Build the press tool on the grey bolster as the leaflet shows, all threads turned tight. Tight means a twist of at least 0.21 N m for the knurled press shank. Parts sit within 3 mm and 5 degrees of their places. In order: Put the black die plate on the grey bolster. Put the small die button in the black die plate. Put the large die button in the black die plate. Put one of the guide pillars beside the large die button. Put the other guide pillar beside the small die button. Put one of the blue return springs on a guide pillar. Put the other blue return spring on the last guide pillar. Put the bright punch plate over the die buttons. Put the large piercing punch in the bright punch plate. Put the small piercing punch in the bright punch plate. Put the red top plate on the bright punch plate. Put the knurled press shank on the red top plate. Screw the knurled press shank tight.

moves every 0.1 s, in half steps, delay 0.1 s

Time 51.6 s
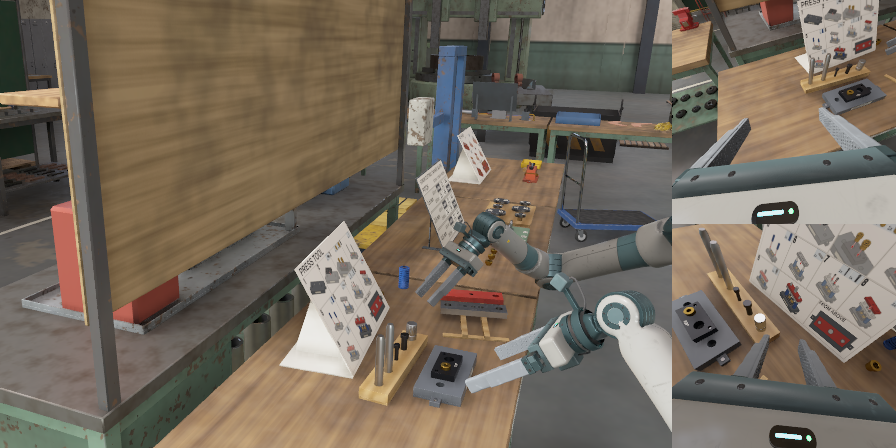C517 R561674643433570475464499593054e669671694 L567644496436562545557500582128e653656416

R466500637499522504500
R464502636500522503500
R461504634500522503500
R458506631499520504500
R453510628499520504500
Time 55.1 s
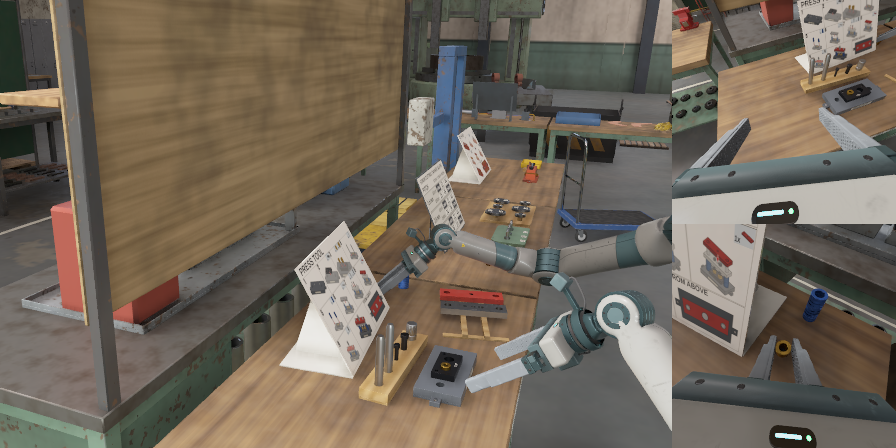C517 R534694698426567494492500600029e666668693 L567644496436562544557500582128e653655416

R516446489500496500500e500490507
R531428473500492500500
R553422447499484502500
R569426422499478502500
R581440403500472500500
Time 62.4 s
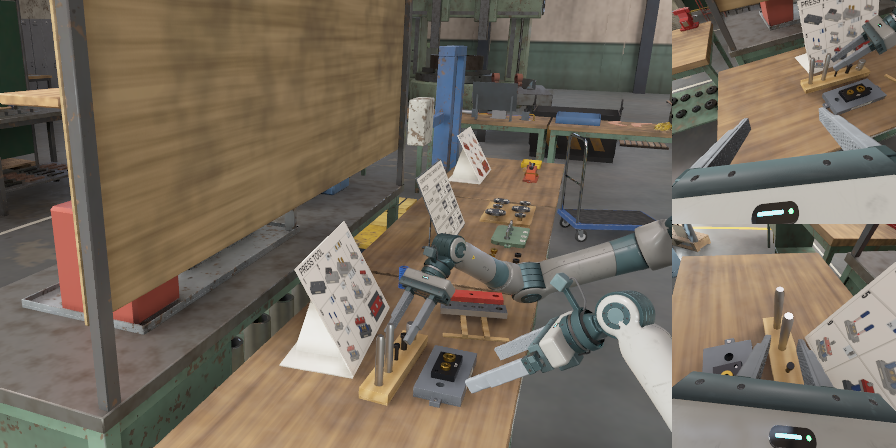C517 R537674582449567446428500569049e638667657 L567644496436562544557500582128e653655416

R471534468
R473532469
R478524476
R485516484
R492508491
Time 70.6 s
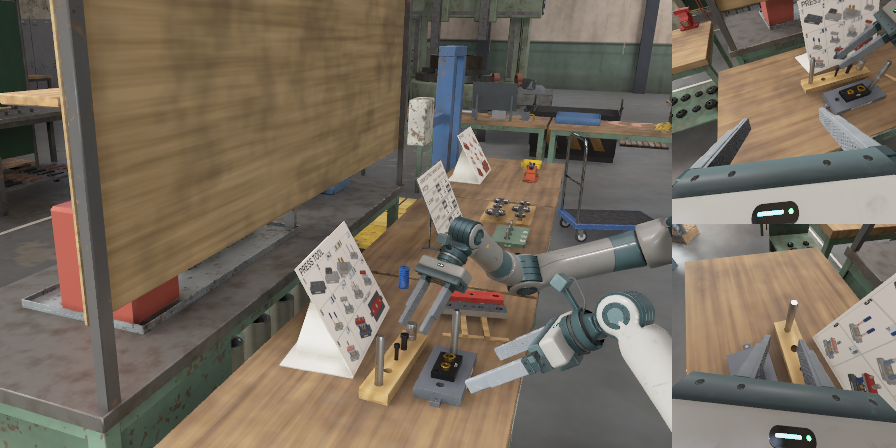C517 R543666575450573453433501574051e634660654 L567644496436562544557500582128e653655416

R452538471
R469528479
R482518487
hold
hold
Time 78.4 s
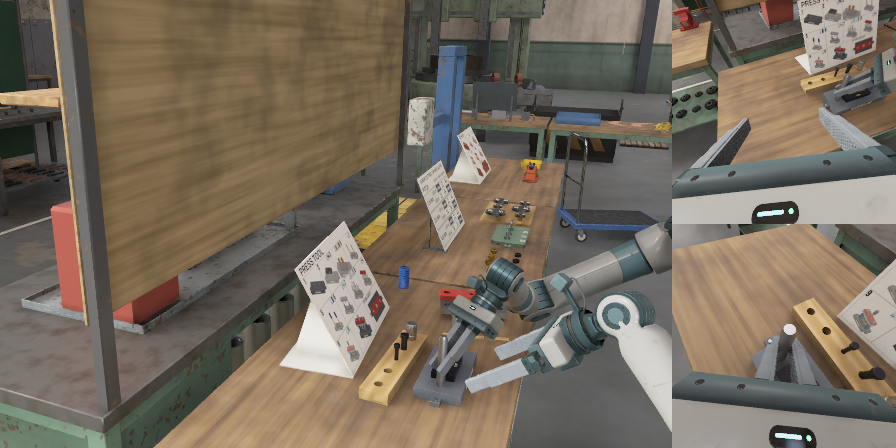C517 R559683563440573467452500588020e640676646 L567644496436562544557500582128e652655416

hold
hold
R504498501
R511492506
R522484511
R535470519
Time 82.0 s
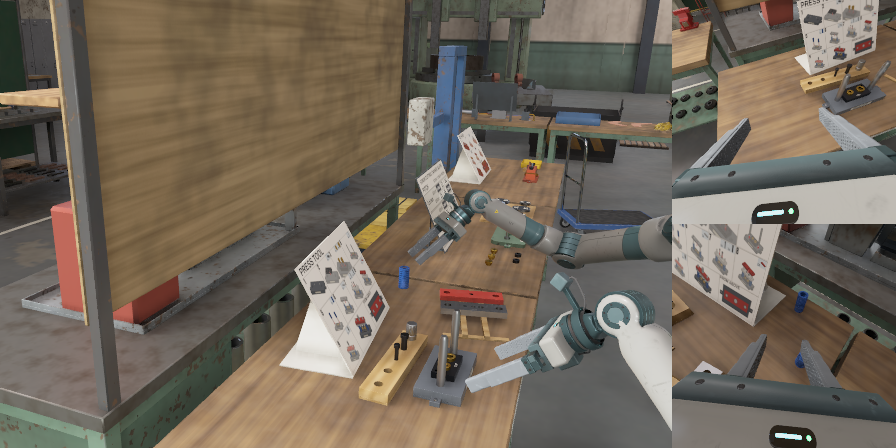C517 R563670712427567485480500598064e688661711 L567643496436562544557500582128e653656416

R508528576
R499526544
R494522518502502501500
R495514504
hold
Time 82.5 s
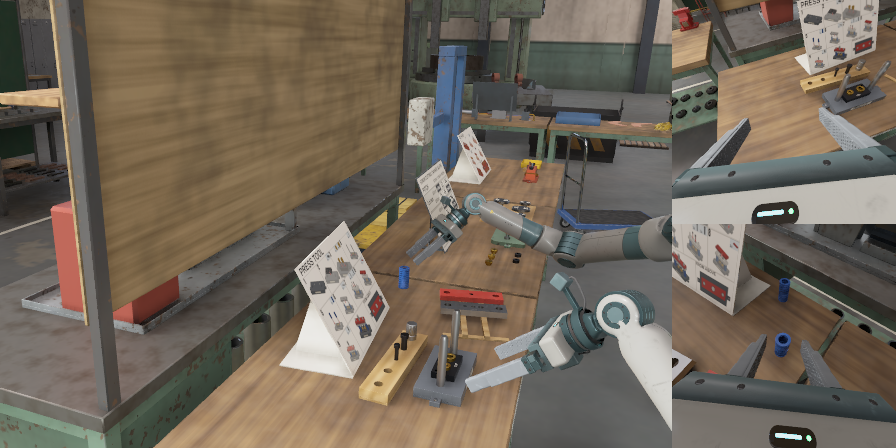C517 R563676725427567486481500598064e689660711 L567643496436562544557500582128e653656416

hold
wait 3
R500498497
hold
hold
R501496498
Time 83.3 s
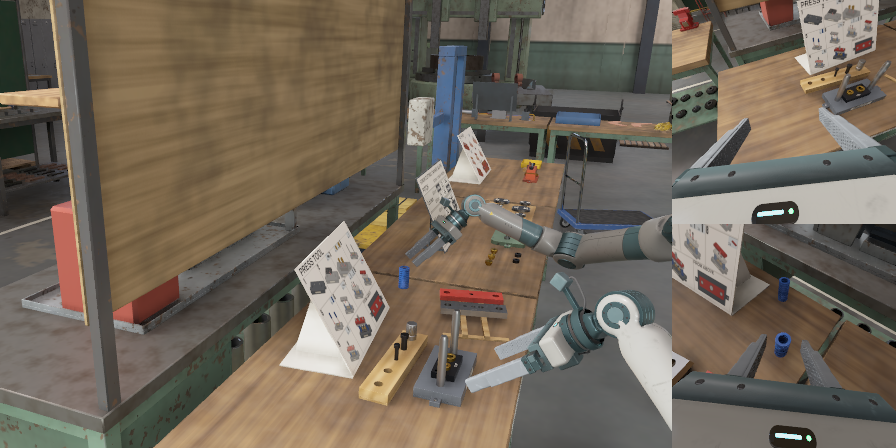C517 R563677724427567487482500598064e689661711 L567643496436562544557500582128e653655416

hold
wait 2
R497506498
R492514497
R482530494
R475544493
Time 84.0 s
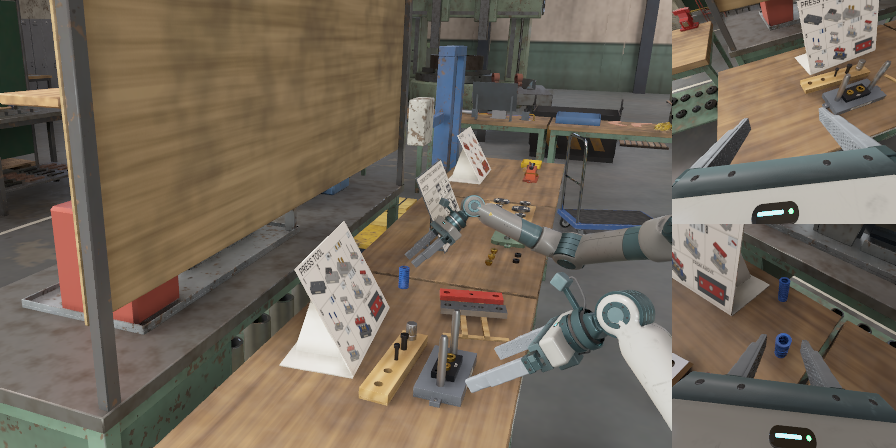C517 R562678724427567486482500598064e688661711 L567643496436562544557500582128e653655416

R469550491
R469548494
R475538493
R482526497
R491514498
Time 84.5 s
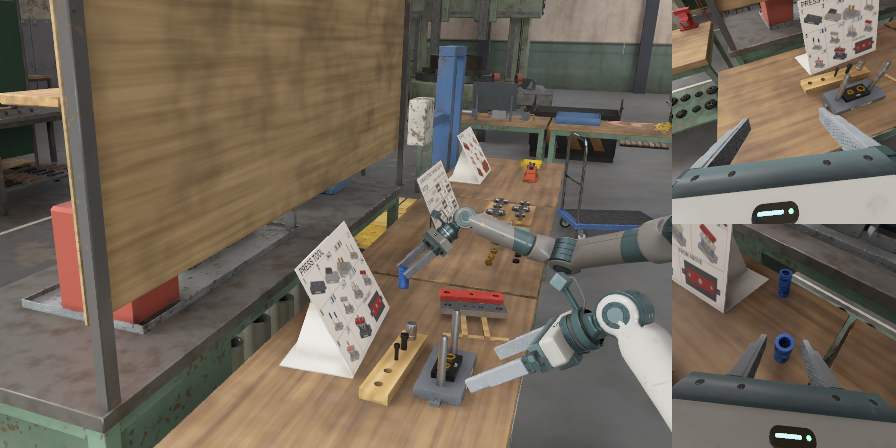C517 R555688723427567486482500598064e683664707 L567644496436562544557500582128e653655416

hold
hold
hold
R503498500500500500460
R503498500500500500460
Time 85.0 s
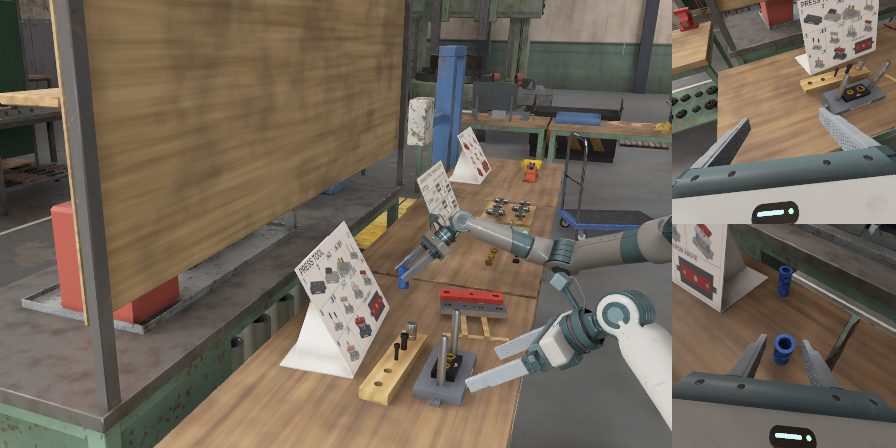C517 R554690723427567486482500598064e682665706 L567643496436562544557500582128e653655416

R503498500500500500460
R501498498500500500467
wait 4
R503486500
R502474494
R501454476
R502442451
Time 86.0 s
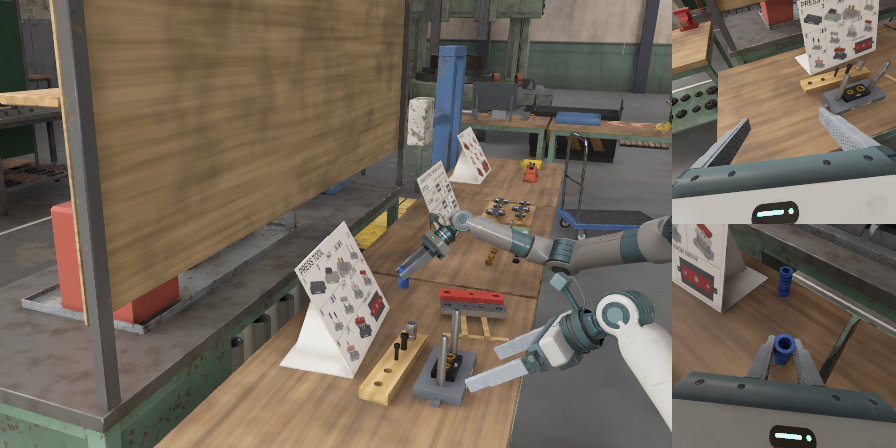C517 R554688722427567486482500598034e682664706 L567644496436562544557500582128e653656416

R502436418500496500500e491500496
R501438393500494500500
R500444377500492500500
R501446373499492502500
R501450370499490502500
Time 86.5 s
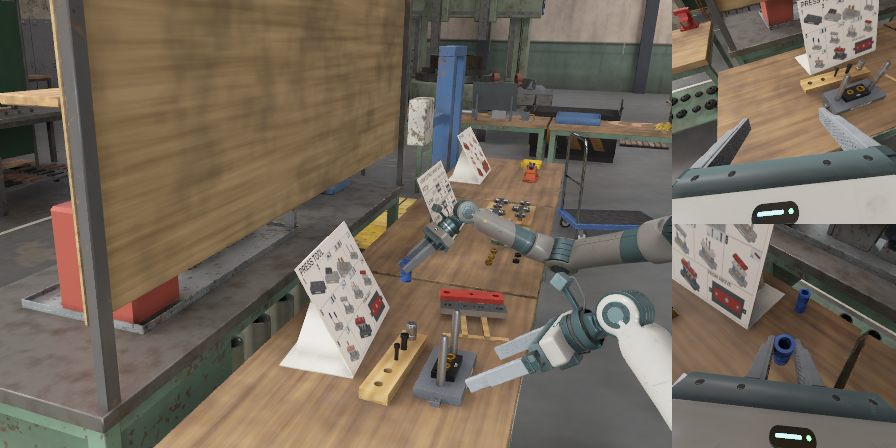C517 R554676705427567485480500598034e681664706 L567643496436562544557500582128e653656416

R502452368499490502500
R500456367498490499500
R500456367498492499500e453506466
R500456367500492500500e449506461
R502458368500492500500e446506459
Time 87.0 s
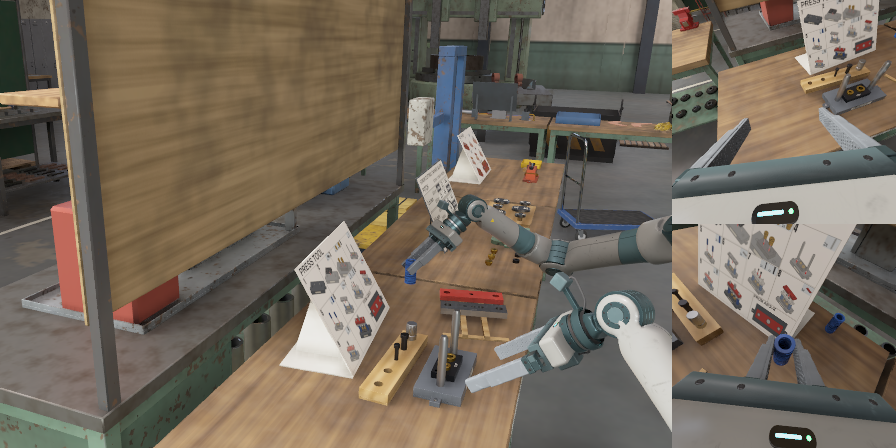C517 R554667677428567480474500596034e674665702 L567643496436562544557500582128e653656416

R502458368499490502500
R502460368499490502500
R502460368499490502500
R502460368500492500500
R502460368500492500500
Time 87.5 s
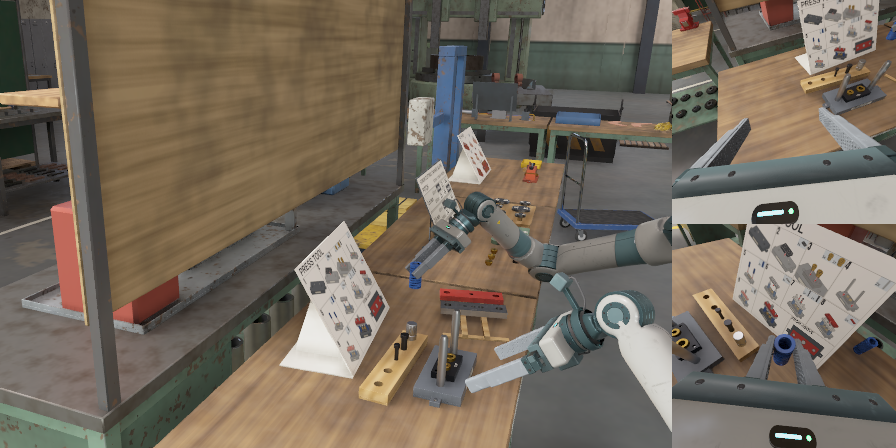C517 R553659648429567476468500595034e663665693 L567644496436562544557500582128e652656416

R500460367500492500500
R502460368499492502500
R503462367499492502500e434488425
R503464367498492499500e435486420
R503464367500490500500e436482416
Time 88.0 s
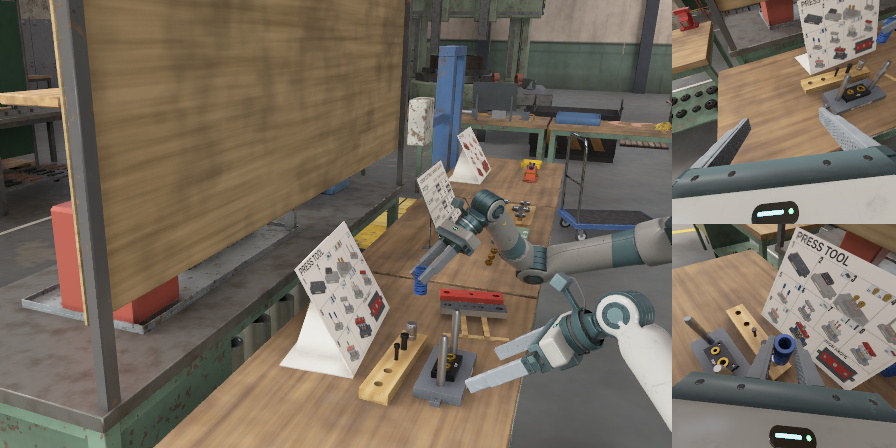C517 R553651619431567472463500593034e648662679 L567644496436562544557500582128e653656416

R502466368500492500500
R504466370499492502500
R505468368499492502500
R505470368499492502500
R505474368500492500500
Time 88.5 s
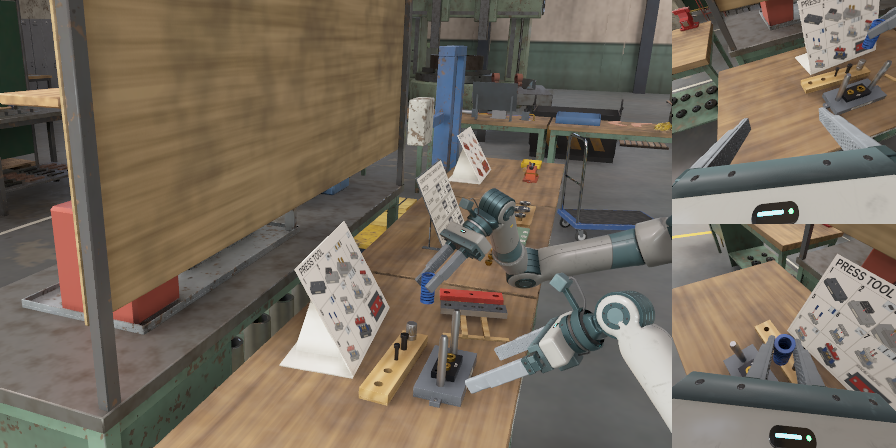C517 R553644590433567468457500590034e635657661 L567644496436562544557500582128e653655416

R504480372500492500500
R505496394
R507510418e487508438
R508520453
R509522479
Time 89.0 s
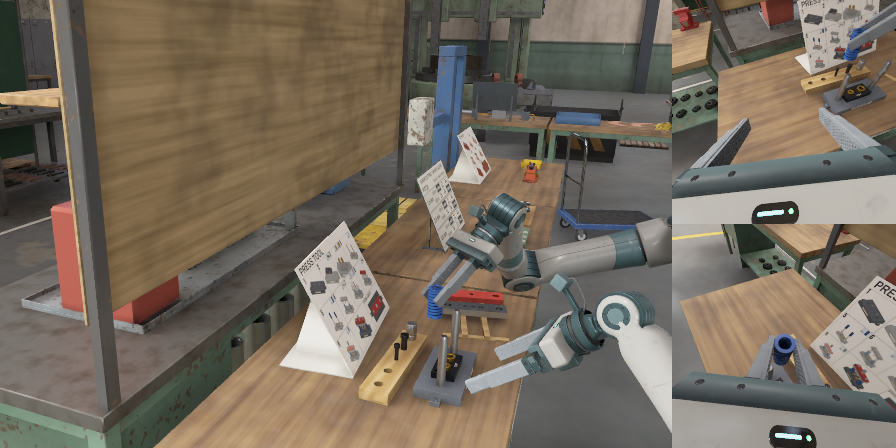C517 R553643563434567465453500588034e628654642 L567644496436562544557500582128e652655416

R505516496
hold
hold
hold
hold
hold
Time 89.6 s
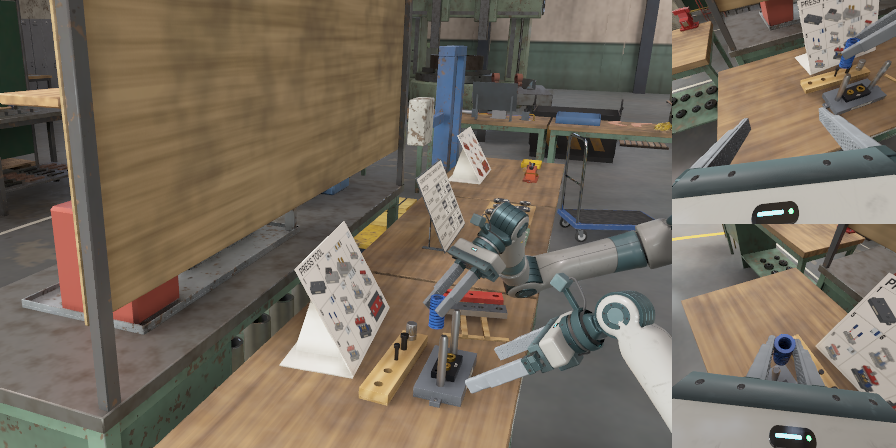C517 R554646562434567465453500588034e628656642 L567644496436562544557500582128e653655416

R504496505
hold
R504496505
hold
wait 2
R513500502
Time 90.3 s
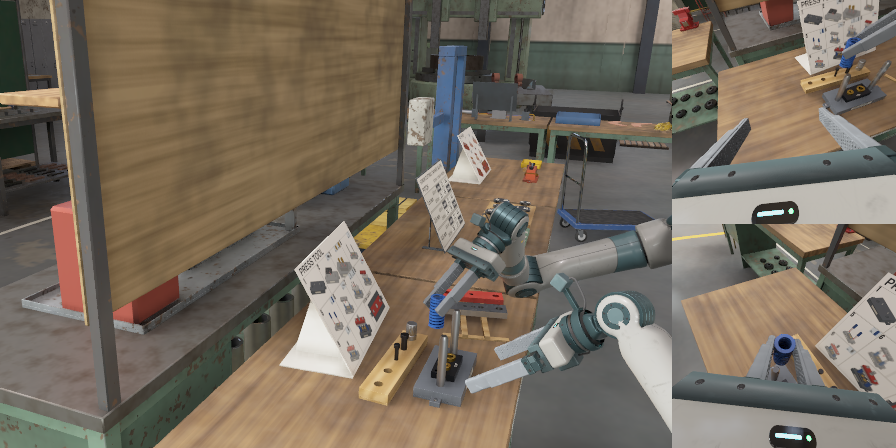C517 R554645562434567465453500588034e629656642 L567644496436562544557500582128e653655416

R524502505
R531512506
R530522507
R522528504
R512526504
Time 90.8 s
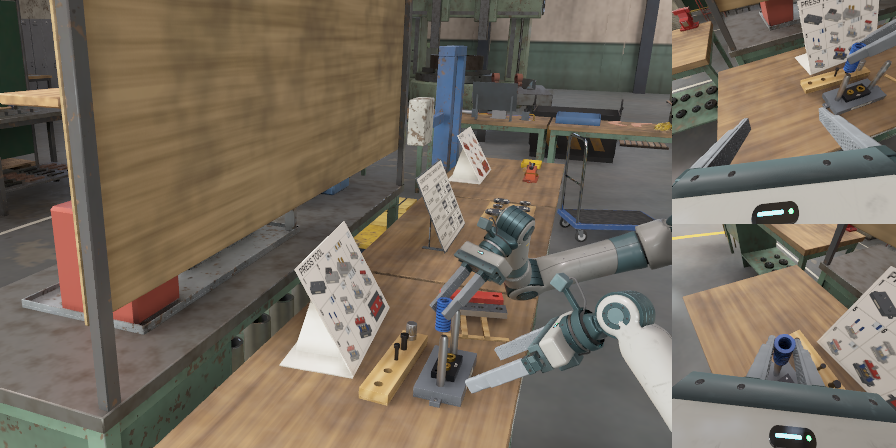C517 R558648563434567465453500588034e630659644 L567644496436562544557500582128e653655416

R506526502
R504530501
R504542501
R503558502
R503572502499500502500
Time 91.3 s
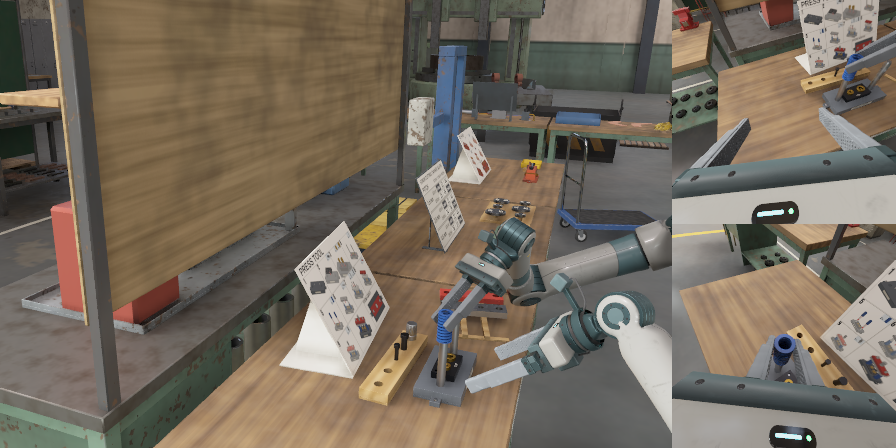C517 R559656563434567465453500588034e633664645 L567644496436562544557500582128e653655416

R503580502
R503586500
R502586501
R502576501
R503564502
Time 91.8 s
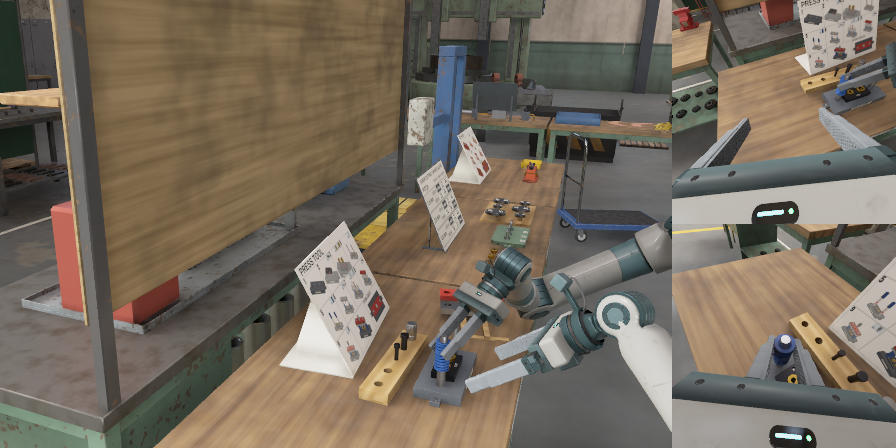C517 R559675563434566465453500588034e640675648 L567644496436562544557500582128e653655416

R503544502
R503530502
R503514502
hold
hold
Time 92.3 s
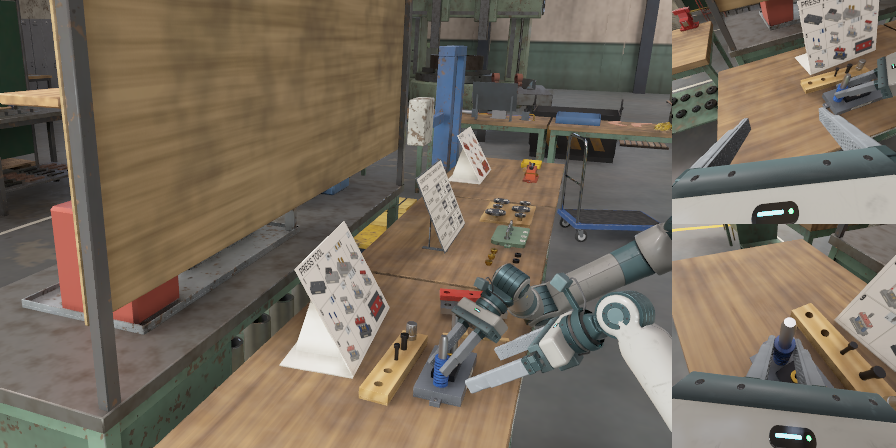C517 R559683563434566465453500588034e644680649 L567644496436562544557500582128e653655416

hold
R502498501500500500520
hold
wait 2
R503498502
R511490506
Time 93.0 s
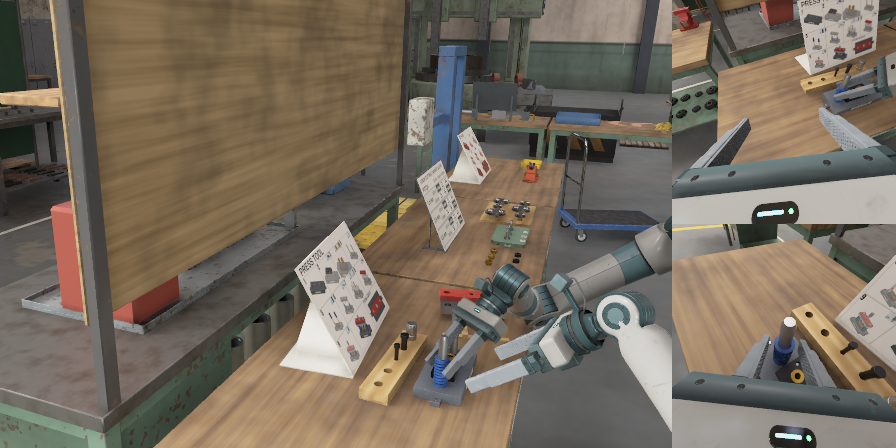C517 R559683563434566465453500588054e644680649 L567644496436562544557500582128e653655416

R520480510
R532464517e500496510
R541448521e498490513
R541424521500502500500
R535404524500504500500
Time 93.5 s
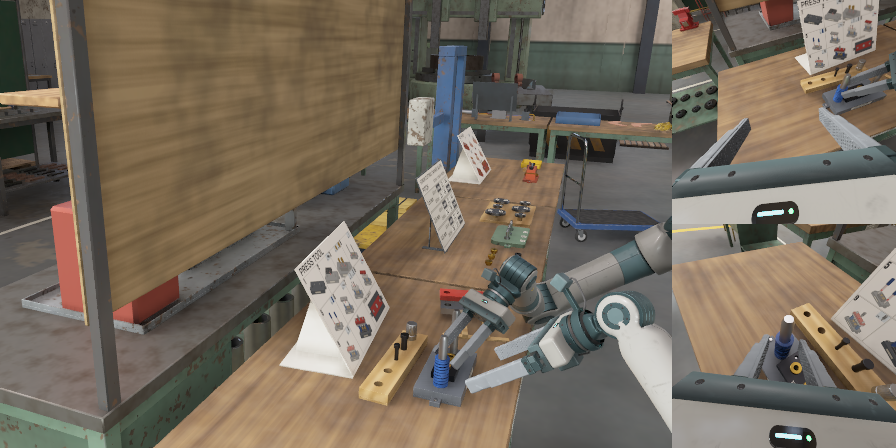C517 R565675566434566465453500588054e644679651 L567644496436562545557500582128e653655416

R528398546500510500500
R523404575500514500500
R516424608499520502500e495448569
R509442627499522502503e511448594
R499462640500524503500e525460599
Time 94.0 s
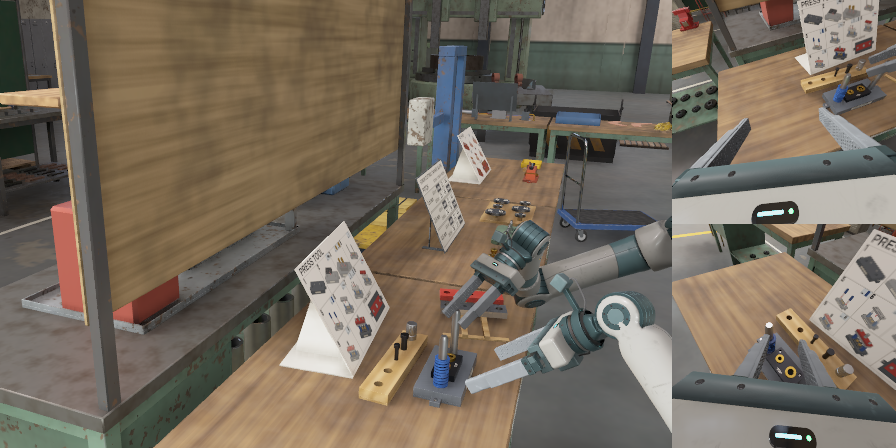C517 R569658580430565471461500592054e640670657 L567644496436562545557500582128e653655416

R491472644500522503504
R487484643502522501500
R484488643500522503500
R479496643500522503500
R475500645500522503500
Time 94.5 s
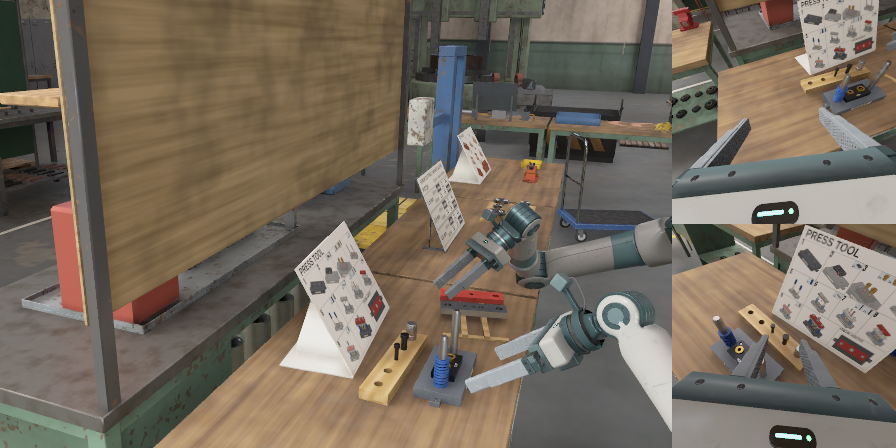C517 R566653614425564484479500598058e650664680 L567644496436562545557500582128e653656416

R474502643499522502500
R471504644499520502504
R468506641500520503500
R466510640500520503505
R463512638500518503500
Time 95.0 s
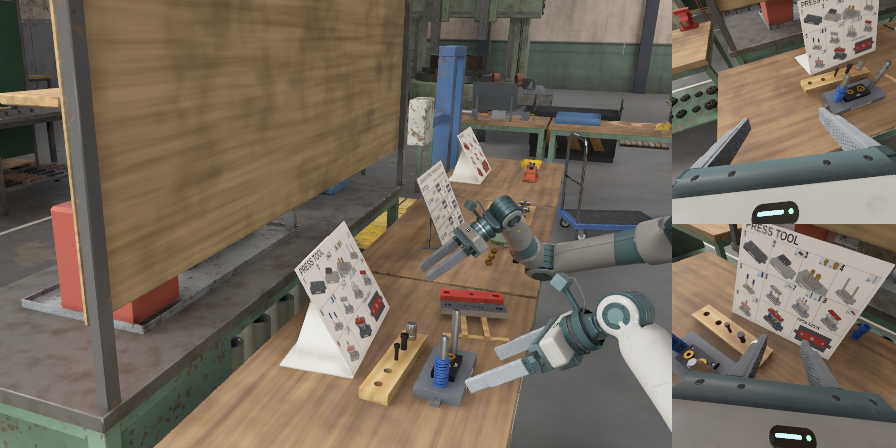C517 R560655641423563494492500600063e660663691 L567644496436562545557500582128e653656416

R460514638500518503500
R456516637500518503500
R453518635502518504500
R450520632502518504500
R446522630500516503500
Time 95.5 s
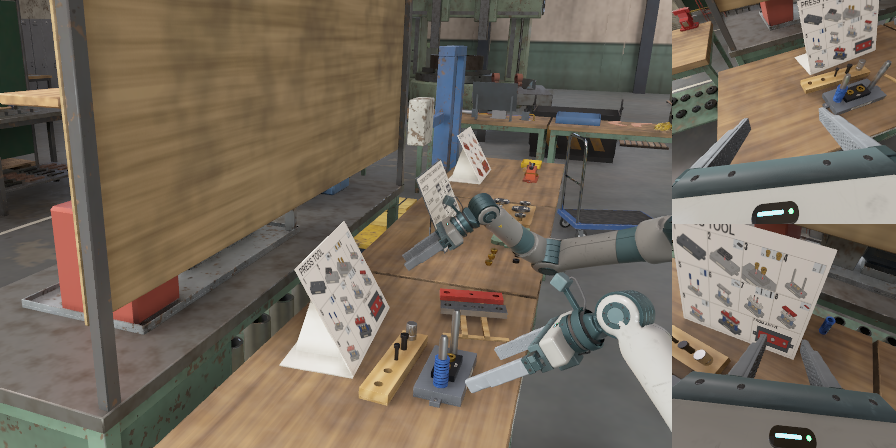C517 R550658671422562504505500600063e667662698 L567644496436562544557500582128e653656416

R440524625500516503500
R435526622500516503500
R426530614500516503500
R417532605499516504500
R408538588502514504500
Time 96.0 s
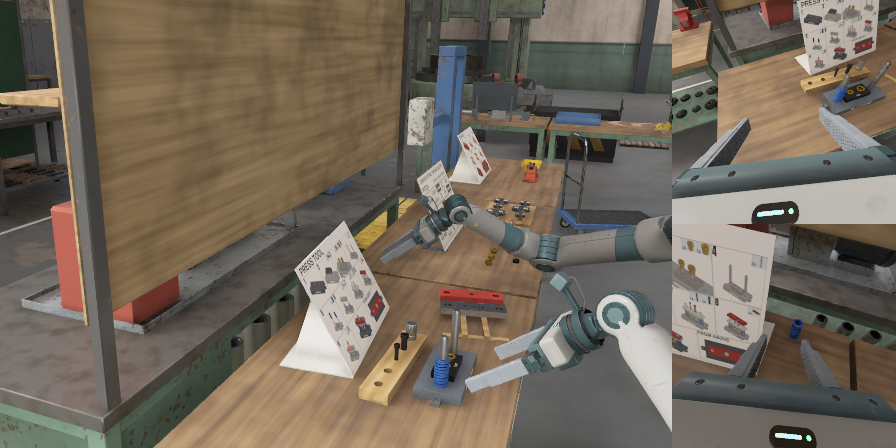C517 R535664698422561513517500599063e666659699 L567643496436562544557500582128e653656416

R405540569502512504500
R413540539
R428536516
R450530502502504501500
R471522498
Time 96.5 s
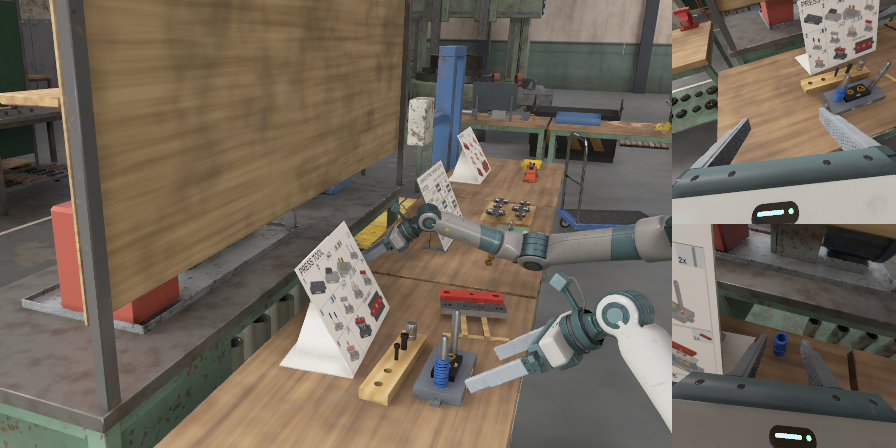C517 R517674709422561518523501597063e652654689 L567644496436562544557500582128e653656416

R487514498
hold
R500500500
hold
hold
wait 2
